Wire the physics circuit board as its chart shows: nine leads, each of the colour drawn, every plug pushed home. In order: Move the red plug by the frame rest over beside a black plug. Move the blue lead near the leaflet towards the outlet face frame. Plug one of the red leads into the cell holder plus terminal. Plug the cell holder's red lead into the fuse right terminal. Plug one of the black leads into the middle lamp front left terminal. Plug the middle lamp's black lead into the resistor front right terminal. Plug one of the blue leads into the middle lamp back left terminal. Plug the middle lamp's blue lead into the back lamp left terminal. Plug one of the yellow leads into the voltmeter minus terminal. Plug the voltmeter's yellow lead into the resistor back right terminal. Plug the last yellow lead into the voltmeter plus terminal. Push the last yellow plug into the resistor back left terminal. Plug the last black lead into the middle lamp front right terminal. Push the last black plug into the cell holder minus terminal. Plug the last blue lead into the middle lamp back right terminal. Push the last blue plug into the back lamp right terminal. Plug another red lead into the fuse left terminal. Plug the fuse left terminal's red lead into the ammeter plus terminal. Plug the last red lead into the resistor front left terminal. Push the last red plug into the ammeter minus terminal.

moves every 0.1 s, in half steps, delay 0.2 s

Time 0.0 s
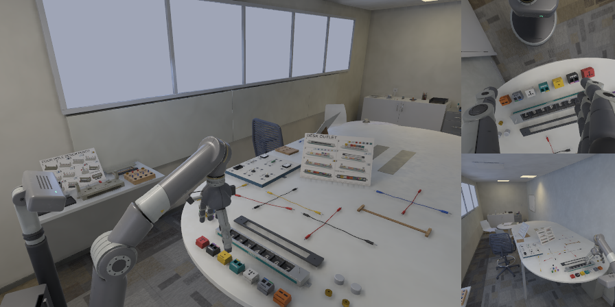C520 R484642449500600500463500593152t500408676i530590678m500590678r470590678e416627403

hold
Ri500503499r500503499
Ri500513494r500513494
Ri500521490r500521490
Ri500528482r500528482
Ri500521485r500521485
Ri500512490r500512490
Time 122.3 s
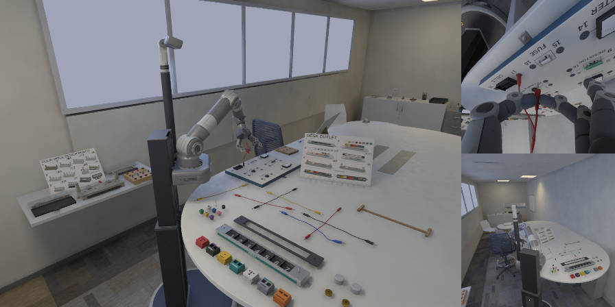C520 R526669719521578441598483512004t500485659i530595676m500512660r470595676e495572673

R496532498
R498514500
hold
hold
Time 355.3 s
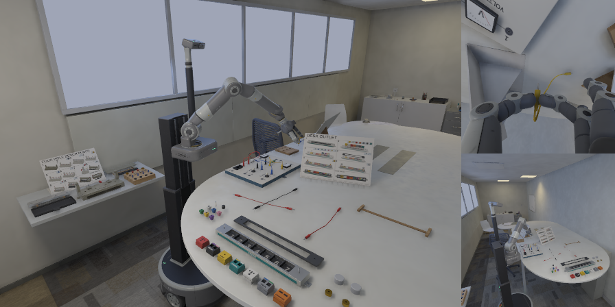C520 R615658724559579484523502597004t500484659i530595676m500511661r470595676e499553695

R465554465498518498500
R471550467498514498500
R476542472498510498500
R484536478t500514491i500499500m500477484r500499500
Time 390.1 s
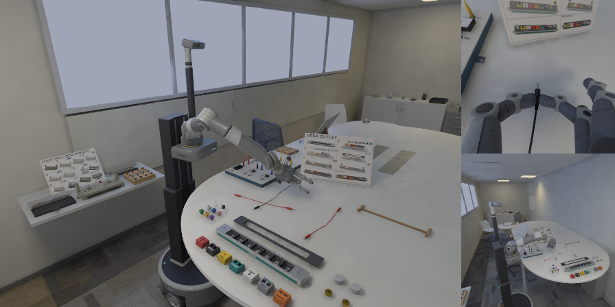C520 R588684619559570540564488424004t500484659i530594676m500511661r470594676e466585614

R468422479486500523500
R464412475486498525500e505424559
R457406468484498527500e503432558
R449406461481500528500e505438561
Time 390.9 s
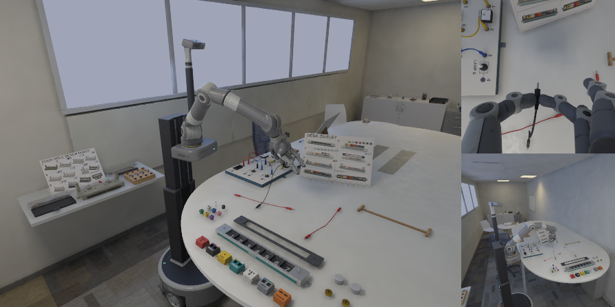C520 R569647606533592522567494426004t500484659i530594676m500511661r470594676e465554637

R436422454509500491500
R438424456516500481500
R439430458523500472500
R443436463527500464500
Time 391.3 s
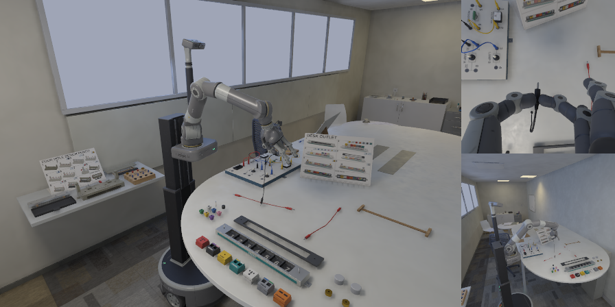C520 R556629596535590524566494425004t500484659i530594676m500511661r470594676e457548640

R447440467532500459500
R450442473536500453500
R456442478536500451500e420534453
R459442482534500453500e424538455
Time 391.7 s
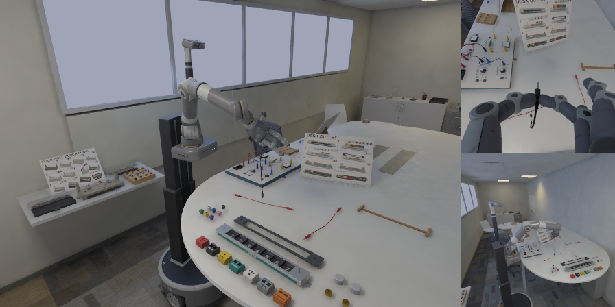C520 R545615590555574538564492424004t500484659i530594676m500511661r470594676e442548635

R463444489534500457500
R466446495532500459500
R472450498525500464500
R474454500523500470500
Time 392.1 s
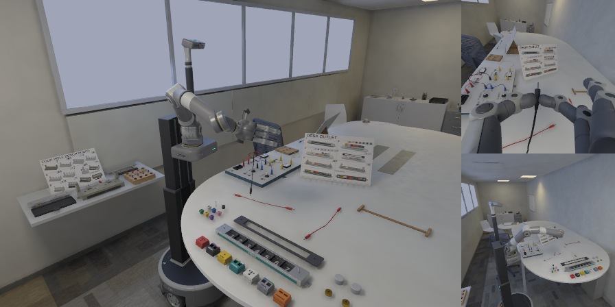C520 R536600586576536554560490421004t500484659i530594676m500511661r470594676e426555627

R478458500518500476500
R482462500514498479500
R486468503511498485500
R488476501509500491500
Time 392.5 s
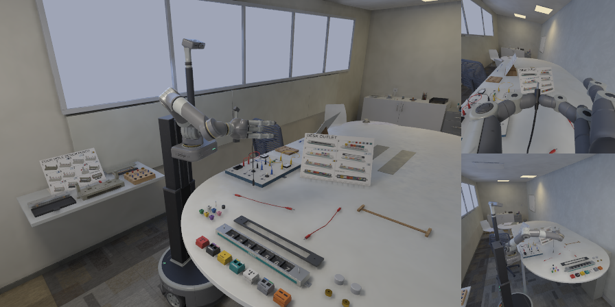C520 R531590586582511557558489419004t500484659i530594676m500511661r470594676e417559624

R490480501505500494500
R494484501
hold
R500498500
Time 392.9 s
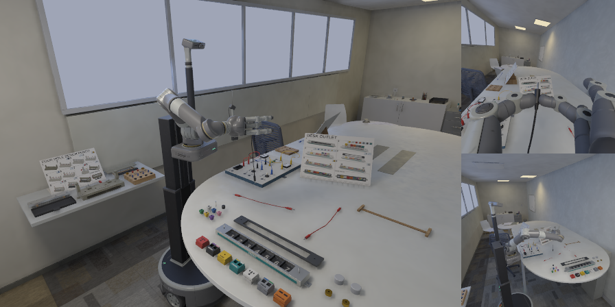C520 R528584587582503557557489419004t500484659i530594676m500511661r470594676e414560624

hold
hold
hold
hold
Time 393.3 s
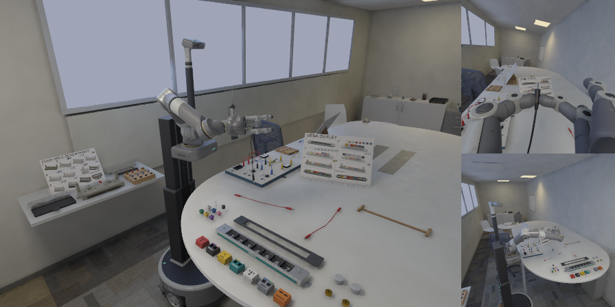C520 R528583587582503557557490419004t500484659i530594676m500511661r470594676e414560624

hold
hold
hold
hold
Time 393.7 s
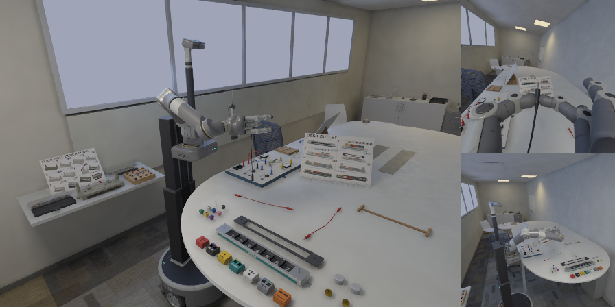C520 R528583587582503557557490419004t500484659i530594676m500511661r470594676e414560624

hold
hold
hold
hold
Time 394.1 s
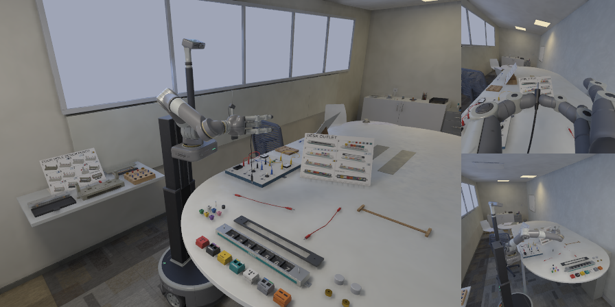C520 R528583587582503557557490419004t500484659i530594676m500511661r470594676e414560624

hold
hold
hold
hold
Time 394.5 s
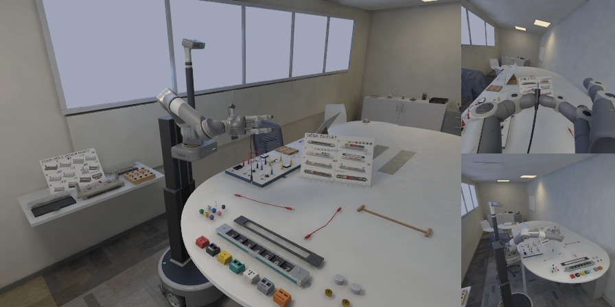C520 R528583587582503557557490419004t500484659i530594676m500511661r470594676e414560624

hold
hold
R498500500
B499500496
B497500490
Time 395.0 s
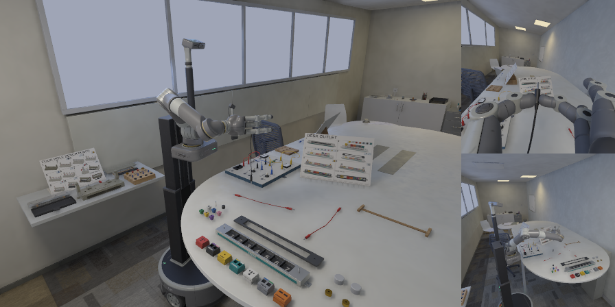C520 R528583587582503557557490419004t500484659i530594676m500511661r470594676e414560624

B496500482
B494500475
R498500498 B493500469
B491500463
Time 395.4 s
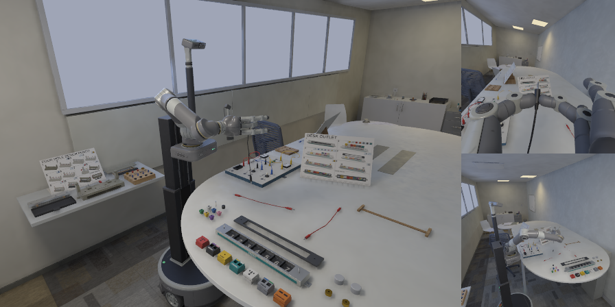C520 R522583583584503554554490417004t500484659i530594676m500511661r470594676e410560625

B490500457
B488501452
R496498500 B487501447
B486501442
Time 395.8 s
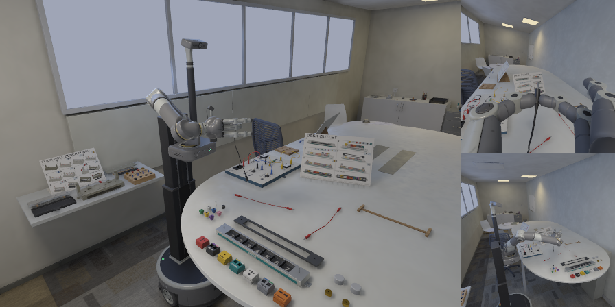C520 R503584574590503544544490411004t500484659i530594676m500511661r470594676e398560629

B485501437
B483501433
B483501430
B482501426
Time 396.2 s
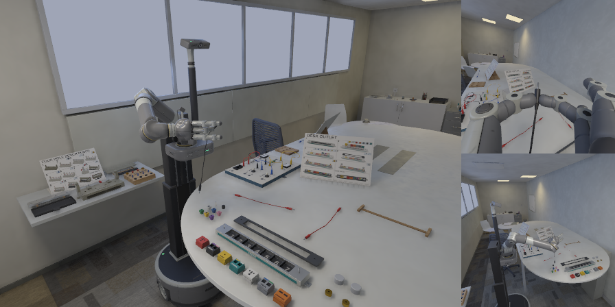C520 R471584564596503526526490404004t500484659i530594676m500511661r470594676e380560637

R500500500500502500500 B481501424
B481501421
B481502419
B480502418
